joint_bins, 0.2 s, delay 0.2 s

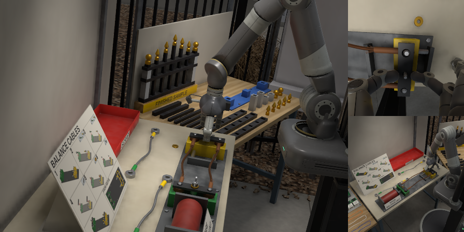R joints -5 18 -26 134 5 35 54, 411 -134 923, 0 -2 -100, -11 -99 2, 24, tips 0 -27 158, 30 111 167, 0 20 161, -30 110 168. Torso joints 776. Camera 548 1756 1751, 0 -93 -38, -99 -5 13

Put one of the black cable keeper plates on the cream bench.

127 125 126 128 124 131 129 15 128 128 128 128 127 128 128 128 128 128 128 128 128
